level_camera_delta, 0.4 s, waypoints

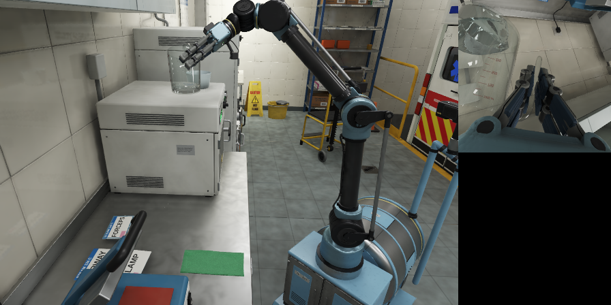R -131 124 991, -73 54 -41, 18 -43 -88, 9. Camera 724, 1 42 91, 100 -2 0

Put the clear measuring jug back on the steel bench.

R517603405534461512491
